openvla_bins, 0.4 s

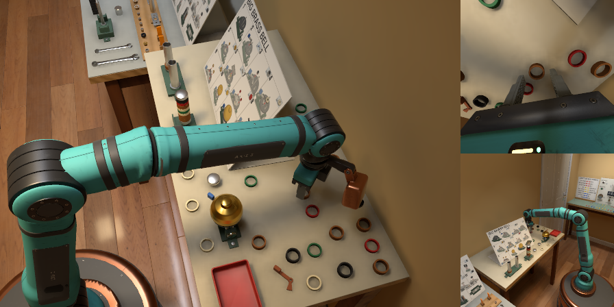R 196 85 1071, 0 58 82, 52 -70 49, 50. Camera 959, 0 -58 -81

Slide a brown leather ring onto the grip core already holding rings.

128 134 137 128 128 128 116
